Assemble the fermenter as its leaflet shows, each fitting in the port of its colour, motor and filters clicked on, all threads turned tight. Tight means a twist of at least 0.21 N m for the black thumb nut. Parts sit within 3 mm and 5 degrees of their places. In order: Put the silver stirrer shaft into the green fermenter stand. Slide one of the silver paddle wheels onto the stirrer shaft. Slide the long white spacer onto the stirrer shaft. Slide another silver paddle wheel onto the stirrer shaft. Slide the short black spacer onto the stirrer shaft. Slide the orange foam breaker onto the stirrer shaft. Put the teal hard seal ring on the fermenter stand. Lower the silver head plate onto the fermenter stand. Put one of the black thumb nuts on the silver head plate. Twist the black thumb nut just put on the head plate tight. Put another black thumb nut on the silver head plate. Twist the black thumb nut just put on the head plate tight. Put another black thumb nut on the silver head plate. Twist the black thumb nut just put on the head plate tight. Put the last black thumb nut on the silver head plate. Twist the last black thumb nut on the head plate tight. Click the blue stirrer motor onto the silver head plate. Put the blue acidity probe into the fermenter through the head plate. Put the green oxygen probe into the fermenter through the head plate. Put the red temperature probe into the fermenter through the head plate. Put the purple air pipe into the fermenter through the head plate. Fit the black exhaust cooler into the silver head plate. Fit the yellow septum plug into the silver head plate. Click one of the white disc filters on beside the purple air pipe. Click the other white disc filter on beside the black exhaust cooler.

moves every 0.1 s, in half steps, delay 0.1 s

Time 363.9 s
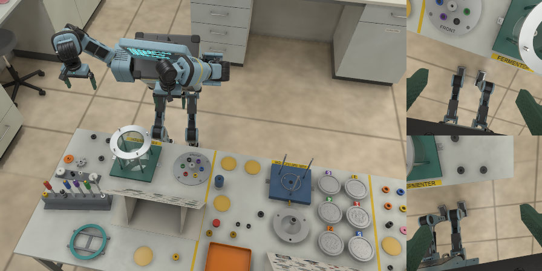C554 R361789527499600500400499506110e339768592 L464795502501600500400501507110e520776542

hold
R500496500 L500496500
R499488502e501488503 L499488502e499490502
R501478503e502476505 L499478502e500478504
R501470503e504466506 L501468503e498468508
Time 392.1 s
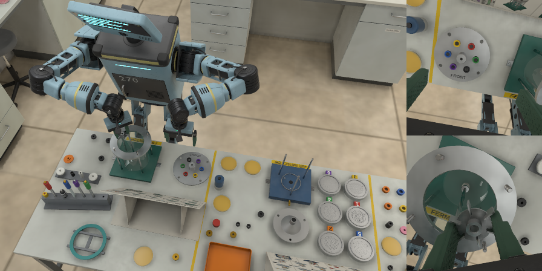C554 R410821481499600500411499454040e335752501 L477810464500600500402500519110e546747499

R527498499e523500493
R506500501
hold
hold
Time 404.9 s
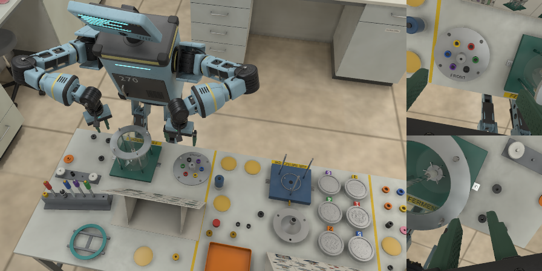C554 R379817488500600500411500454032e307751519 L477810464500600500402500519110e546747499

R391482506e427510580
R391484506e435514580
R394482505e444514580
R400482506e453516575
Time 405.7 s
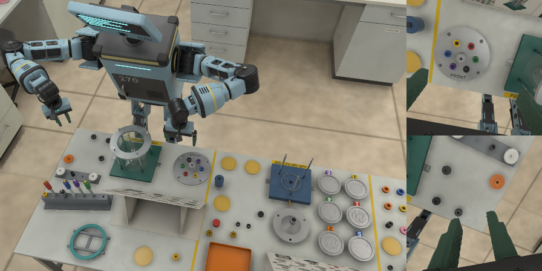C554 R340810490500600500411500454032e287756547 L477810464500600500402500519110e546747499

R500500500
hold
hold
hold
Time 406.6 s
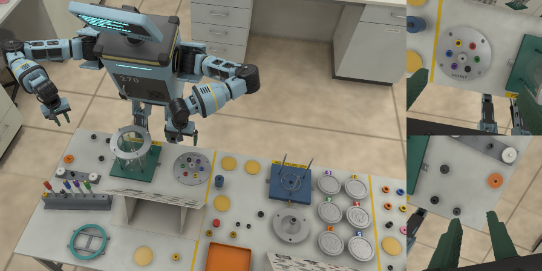C554 R342810491500600500411500454032e290756547 L479810465500600500402500519110e548747500

B490525501
B488529501
B487532501
B487534502
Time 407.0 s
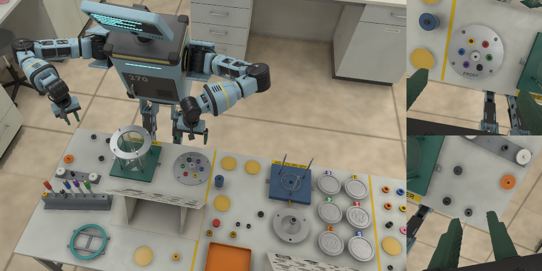C554 R353810493500600500411500454032e301756549 L491810467500600500402500519110e559747502

B486536502
B486536502
B486536501
B487534501
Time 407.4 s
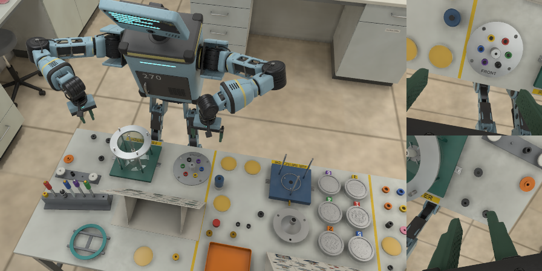C554 R373810496500600500412500453032e321756552 L510810471500600500402500518110e580747507

B487532501
B488529502
B490526502
B492522501
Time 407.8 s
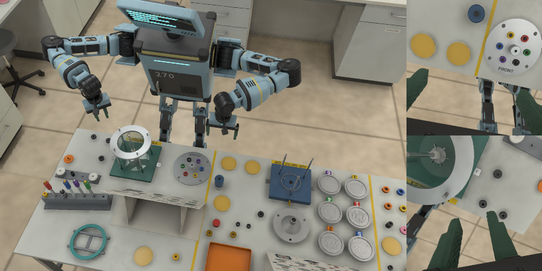C554 R387810499500600500412500453032e335756554 L525810474500600500402500518110e594747511

B493517500
B495511500
B498506500
hold
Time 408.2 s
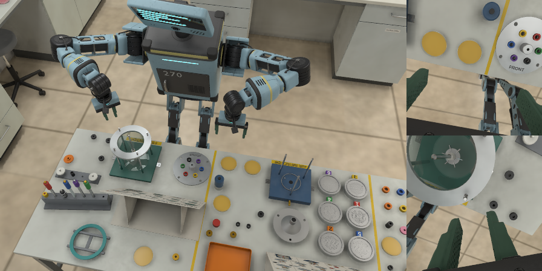C554 R394810500500600500412500453032e341756555 L532810475500600500402500518110e600747512

B500503500
B500506501
B500510500
B500514500
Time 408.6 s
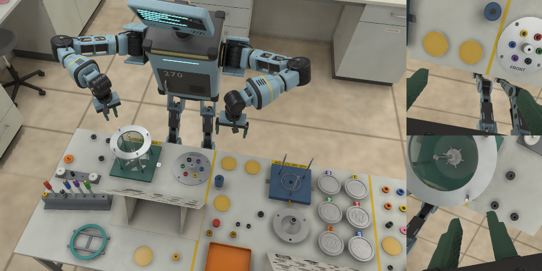C554 R396810499500600500412500453032e343756555 L534810475500600500402500518110e603747511

B500518500
B500520500
B500523500
B500526500
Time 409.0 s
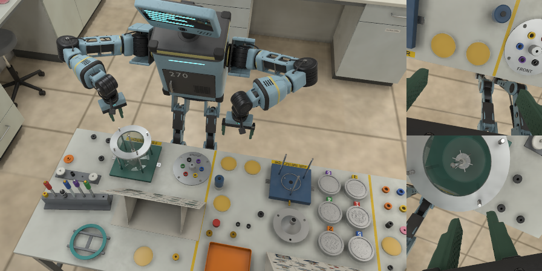C554 R404810498500600500412500453032e352756553 L542810474500600500402500518110e611747510

B500528500
B500530500
B500532500
B500534500
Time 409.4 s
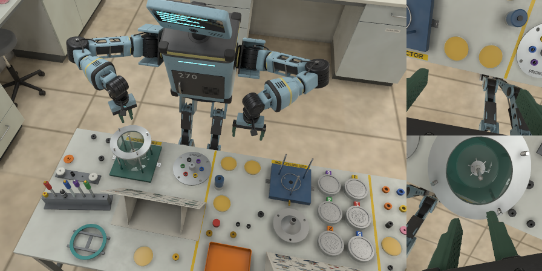C554 R416810496500600500412500453032e365756551 L554810472500600500402500518110e624747508

B500536500
B500537500
B500538500
B500538501
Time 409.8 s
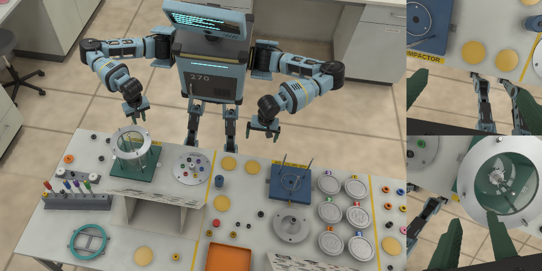C554 R432810493500600500412500453032e381756548 L570810469500600500402500518110e640747505

B500539501
B500539500
B500539500
B500538500
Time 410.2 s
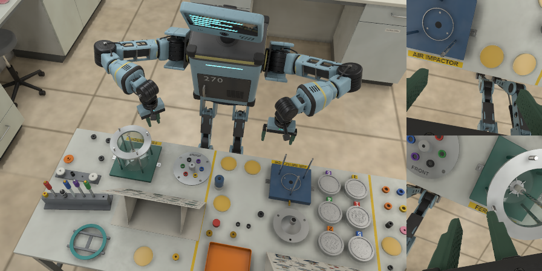C554 R447810491500600500412500452032e393756546 L585810467500600500402500517110e653747503

B500537500
B500536500
B500534500
B500533500
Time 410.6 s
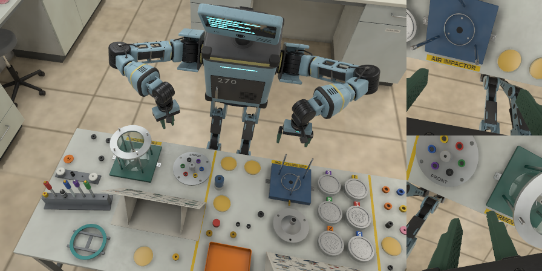C554 R463810488500600500412500452032e409756543 L601810464500600500402500517110e669747500

B500531500
B500528500
B500526500
B500523500
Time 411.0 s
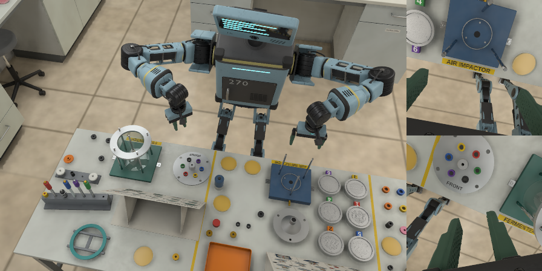C554 R478810485500600500412500452032e426756540 L616810461500600500402500517110e685747498

B500520500
B500517500
B500514500
B500511500
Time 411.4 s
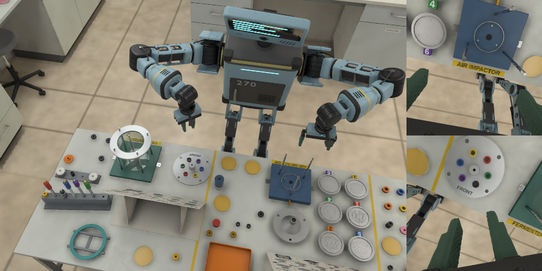C554 R486810484500600500412500452032e433756539 L624810460500600500402500517110e692747496

B500507500
B500504500
hold
B500503497
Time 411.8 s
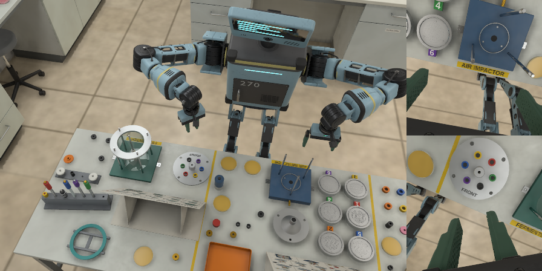C554 R489810483500600500412500452032e435756539 L627810459500600500402500517110e695747496

B499506493
B499511490
B499514487
B499518483
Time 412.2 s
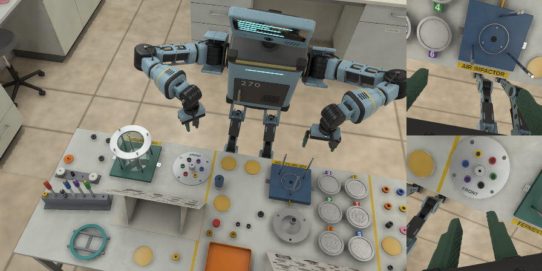C554 R489810485500600500411500454032e437756541 L627810458500600500402500519110e696747494

B499521480
B498524478
B498526475
B498528473
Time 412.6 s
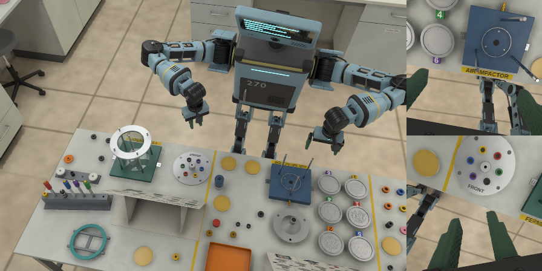C554 R495810490500600500408500460032e448756551 L630810454500600500403500526110e701747483

B499531471
B499533468
B498535466
B498536465
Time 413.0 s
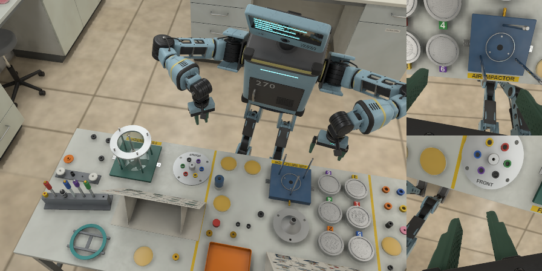C554 R500810495500600500405500468032e457756558 L632810448500600500406500533110e705747473

B498538464
B498538464
B498539463
B499538463
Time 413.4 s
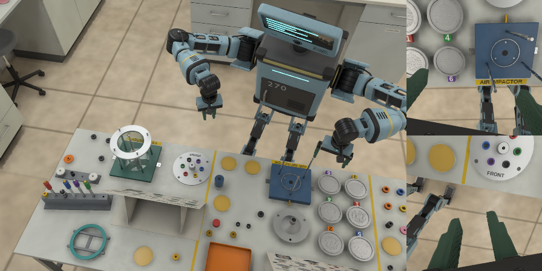C554 R509810501500600500402500478032e473756569 L636810440500600500410500544110e711747457

B499538463
B498538464
B498538464
B498536465
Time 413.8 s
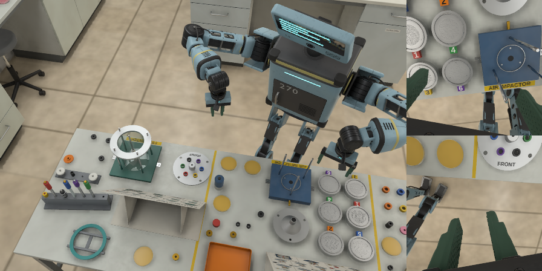C554 R520810507500600500400500491032e495756579 L638810431500600500416500554110e715747435

B498534467
B498533469
B499531471
B499528473
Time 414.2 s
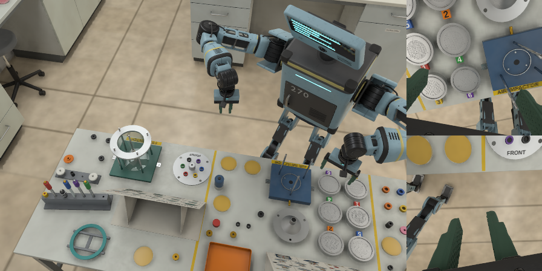C554 R529810510500600500400500500032e511756585 L639810423500600500422500563110e716747421

B498525475
B498523478
B499520481
B499516484
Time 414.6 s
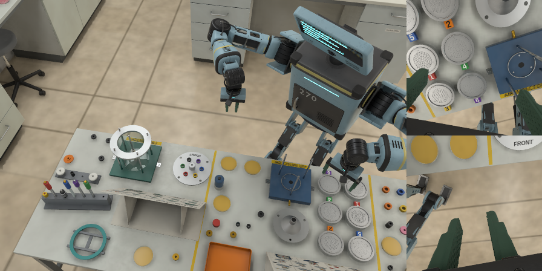C554 R536810512500600500400500508032e522756588 L639810417500600500427500568110e716747410

L498500499 B499513487
B499510491
B500506494
hold
